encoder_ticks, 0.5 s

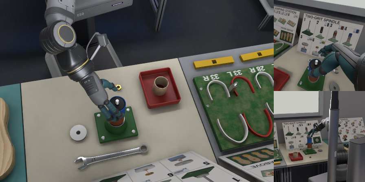R joints 17 41 -10 65 55 50 -23, 656 -106 174, 14 56 -82, 97 -25 -1, 66, tips 12 0 104, 18 78 105, 3 78 105. Torso joints 522. Camera 941 -248 824, -39 27 -88, 43 90 9
2241,2513,1939,2783,2668,2612,1783,66,12,0,104,18,78,105,3,78,105,522

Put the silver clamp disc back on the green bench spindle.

2259,2539,1927,2758,2614,2626,1682,66,12,0,104,18,78,105,3,78,105,522
